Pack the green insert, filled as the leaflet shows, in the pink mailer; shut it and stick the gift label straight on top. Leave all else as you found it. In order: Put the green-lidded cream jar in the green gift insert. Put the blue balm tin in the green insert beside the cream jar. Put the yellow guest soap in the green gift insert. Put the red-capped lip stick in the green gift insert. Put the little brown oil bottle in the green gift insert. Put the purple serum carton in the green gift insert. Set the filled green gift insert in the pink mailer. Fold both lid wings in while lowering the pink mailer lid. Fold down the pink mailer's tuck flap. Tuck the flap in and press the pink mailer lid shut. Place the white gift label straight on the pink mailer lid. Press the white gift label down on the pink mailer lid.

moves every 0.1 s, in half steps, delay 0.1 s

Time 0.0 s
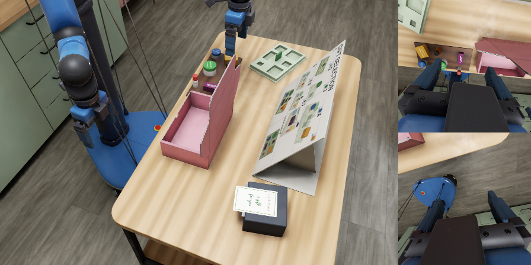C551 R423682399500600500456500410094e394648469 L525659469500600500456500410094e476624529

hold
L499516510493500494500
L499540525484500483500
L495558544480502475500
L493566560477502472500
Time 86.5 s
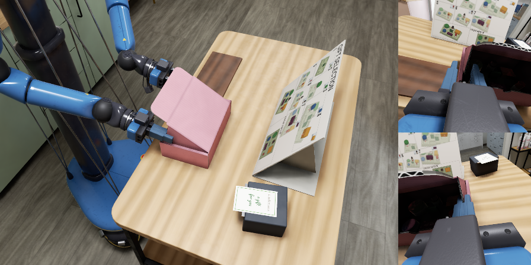C551 R474696405592521467466501406002e351644425 L486692463592523467467496406030e415645550

L509484542478500541500
L516480525476498545500
L516480509478498541500
L517482499479498538500
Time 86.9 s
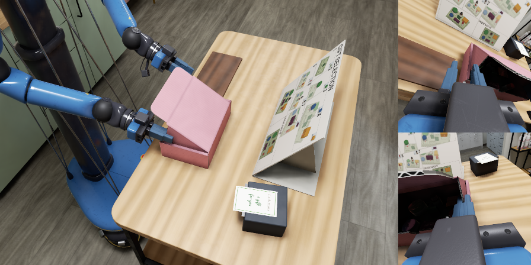C551 R474696405592521466465501406002e351644425 L487689470582543463473472408030e405640560

L516484496479496536500
L514488496480496534500
L511490497478498533500
L507490496473500536500
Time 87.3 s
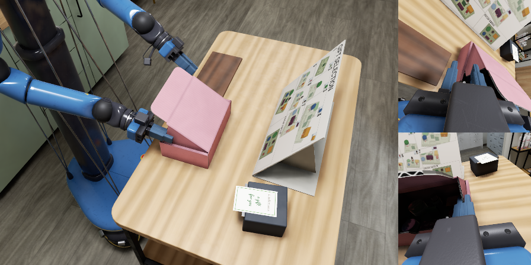C551 R474696405592521467466501406002e351644425 L491686470570557457486452413030e396641553

L504490495470502537500
L500490492468504539500
L497490489464504539500
L493494488459508540500
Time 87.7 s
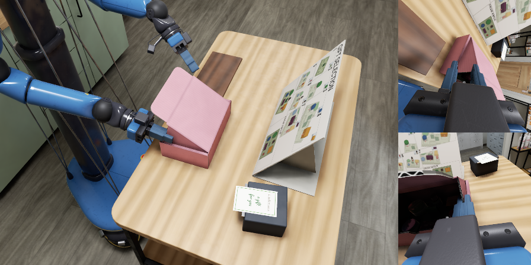C551 R474696405592521467465501406002e351644425 L492683469552563442502432427030e391642543

L491494487458512538500
L491492489458514538500
L491492489460518538500
L491490489460522536500
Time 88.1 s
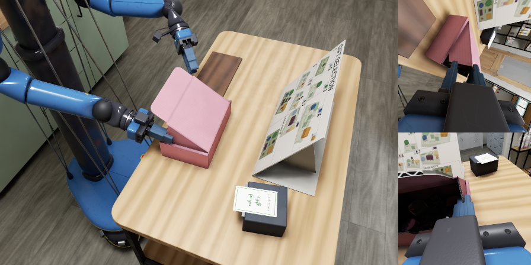C551 R474696405592521467466501406002e351644425 L490682466528553420519415450030e394645531

L490490491460524536500
L490490493463526535500
L490490493467528534500
L489490495469528535500
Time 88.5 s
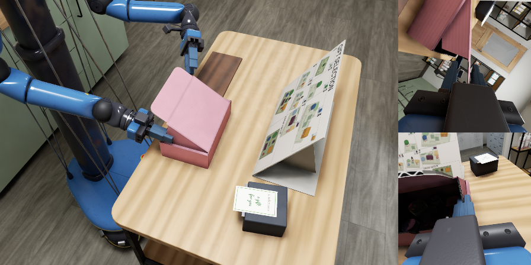C551 R474696405592521467466501406002e351644425 L488680464500531405535411471030e407648526

L491490495472528531500
L494492498479522523500
L496494499485514514500
L496498499494508507500
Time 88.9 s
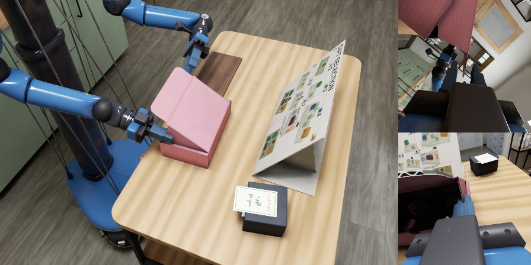C551 R474696405592521466465501406002e351644425 L486678464478510403549415480030e422649525

hold
L500500500500500500500
hold
L499498496500500500497
L495496480
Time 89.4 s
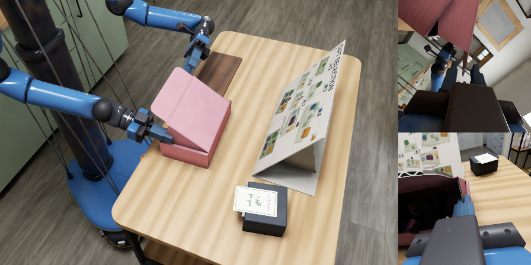C551 R474696405592521467465501406002e351644425 L486678464475508403550416481030e424649524

L491496466501498498500
L490500462
L492502469500500500497
L497500482
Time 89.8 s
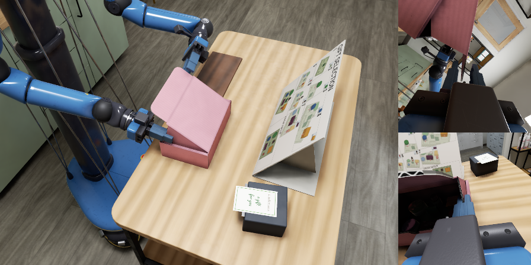C551 R474696405592521466465501406002e351644425 L484677457476508403550415481027e423649524

L499500496498498499497
hold
L499500502500500500497
R501498502501500498540 L500500500500500500493
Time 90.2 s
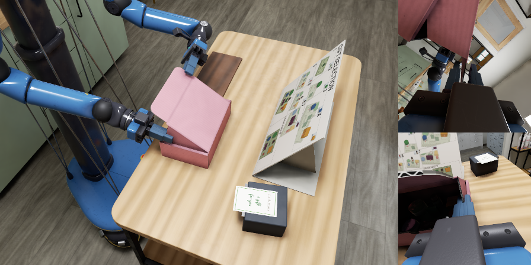C551 R474696405592521466465501406002e351644425 L484678455477507403550415482021e422649524

R501498502501500498540 L500500500500500500493
R499498502501498498540 L500500500500500500494
R500498500500498500540 L500498500
R499498502500500500540 L500498500500500500497
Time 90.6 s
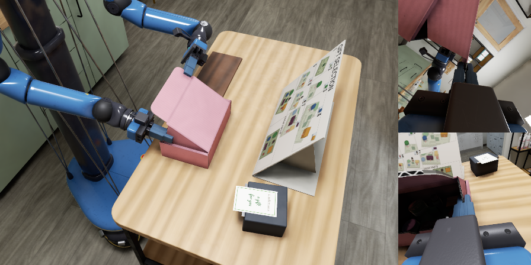C551 R474696405592521467466502406006e351644425 L484678455476507403550415481007e423649524

R499498502501500498530
hold
R500500500 L498500499500500500497
hold
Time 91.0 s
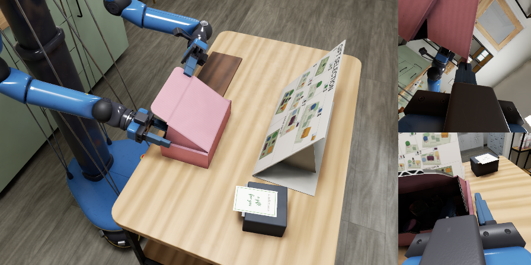C551 R474696405592521467466502406046e351644425 L484677455477507403550415482002e422649524

hold
R496498501 L500500500500502500504
R477494508
R453490511498500501500
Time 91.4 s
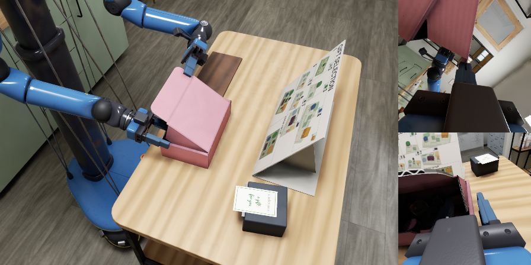C551 R473696405592521467466502406051e351644425 L484677455477507403550415481002e422649524

R433490501493500508500 L498502501497500489500
R427488493488498513500 L498504501492500477500
R440486499484498518500 L498506501487500467500
R456484508481498522500 L498508501486500461500
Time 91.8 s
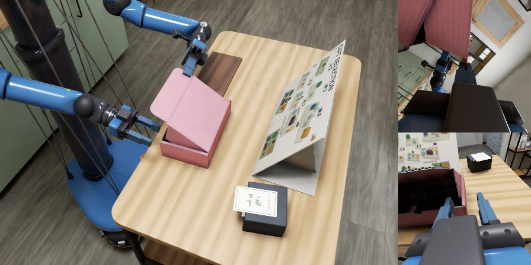C551 R459694406591526466467493406051e339639424 L484678455477506403540409485002e422649524

R468484516478496525500 L498508501485502458500
R474484519476494531500 L500508500485500458500
R478480525475490536500 L500506500485500458500
R483478530474486540500 L500508500483500458500
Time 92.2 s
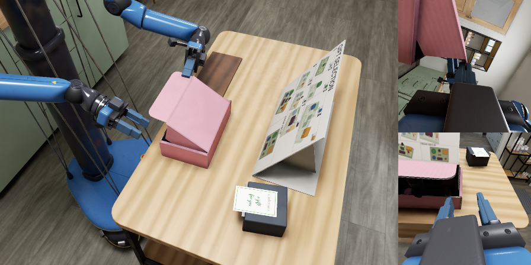C551 R452690409585539464474471408051e332634413 L483680455478502402510401496002e423649524

R490480533473484542500 L500508500483500458500
R498480535474480545500 L502508499486500456500
R508480536477476543500 L502506499486500456500
R517480536479474544500 L502506499485500458500
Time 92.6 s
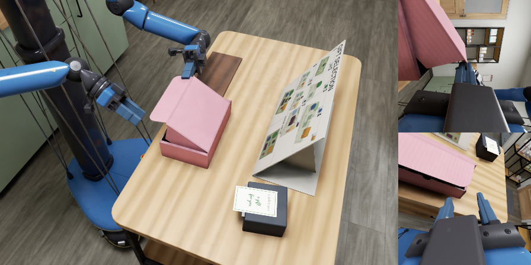C551 R450685417574558466500450414051e335634403 L483682455478497403479403508002e425649524

R525480536483470543500 L502506499483500458500
R532480534485468544500 L502506499483500458500
R538482528487466544500 L504506499485500458500
R541482522490462543500 L505506497485500458500
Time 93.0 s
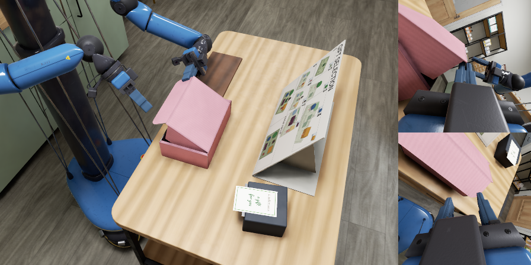C551 R456681424559576473537445425051e345640410 L484683455476492403450415519002e429649523

R546484515494462542500 L505506497485500458500
R549486510496462543500 L504504499486500463500
R551488504498460541500 L504504499489500472500
R552490499501460540500 L502502499493500481500
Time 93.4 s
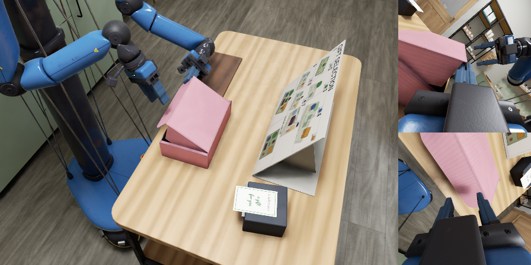C551 R466678428538591484572460443051e366648421 L485685455473489404429435527002e434648523

R551498498502462536500 L500502500497498489500
R544506498504468528500 L500500500
R528522496504482516500
R514534496500494506500 L500498500500500500500
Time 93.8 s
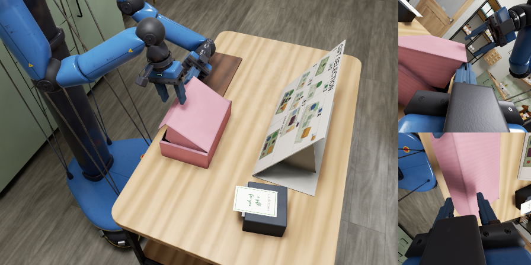C551 R477678427517598494591482464051e390649425 L485685455473489404425440528002e435648522

R507536496
R509530496
R505516497501500498500
hold
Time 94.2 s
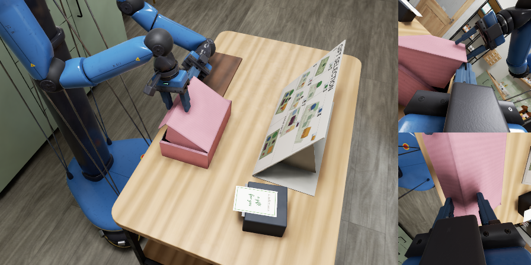C551 R479686426516599494592483465051e392648425 L485685455473489404425440528002e435648522

R500500500
hold
L500500500499500498516
hold
hold
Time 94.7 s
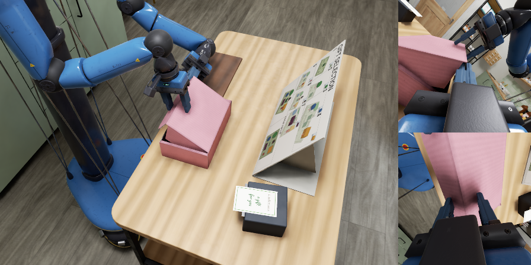C551 R479686426516598494592483465051e392648425 L485685455473489404425440528002e435648522

hold
hold
hold
L500500500501500504500
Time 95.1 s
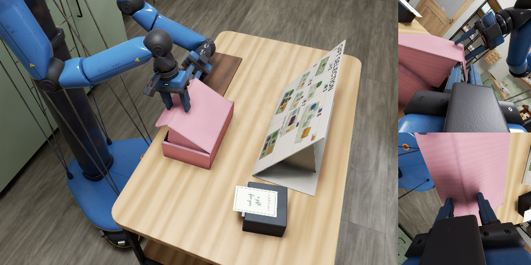C551 R479685426516599494592483465051e392648425 L485685455473489404424441528018e435648522

L499498502508500517500
L499498504511500528500
L499498504510500530500
L502500509509500526500
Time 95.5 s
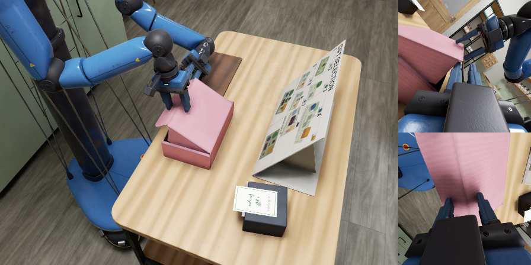C551 R479685426516599494592483465051e392648425 L485685455474490404434429525018e433648523

L508502529506500514500
L516500546
L526490547504498493500
L537480532509496482500
